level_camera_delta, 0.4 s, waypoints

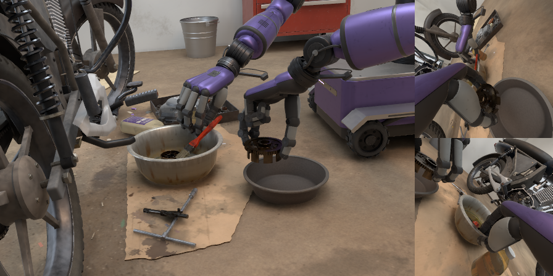R -62 593 1574, -33 92 -19, -57 -36 -74, 4, tips 27 68 216, 36 94 219, 7 101 219, -22 111 212, -48 96 191. L 150 555 1308, -22 96 -18, 64 0 -77, 113, tips 27 -11 218, 42 -148 219, 10 -154 219, -18 -76 98, -39 -74 89. Camera 701, -2 37 93, 100 6 0

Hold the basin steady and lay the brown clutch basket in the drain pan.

R501499500502501499496t503529489i499479491m500490496r501495499l500500500 L524515491502501496486t500461496i498518499m500520497r500500500l501500500
